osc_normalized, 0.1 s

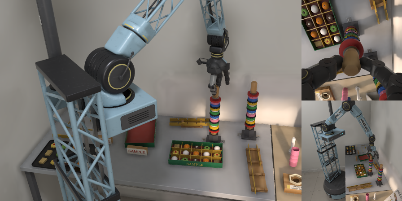R 701 153 1094, 1 0 -100, 88 48 1, 25, tips 0 -26 175, 30 97 176, 0 22 177, -30 94 176. Base. Camera -409 -1048 2009, 44 74 -51, 84 -54 -6

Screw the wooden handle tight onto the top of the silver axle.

[0.000, 0.000, 0.000, 0.003, 0.001, -0.332, 0.87, 0.000, 0.000, 0.000, 0.000, 0.000, 0.000, 0.000, 0.000, 0.000, 0.000, 0.000, 0.000, 0.000, 0.000, 0.000]
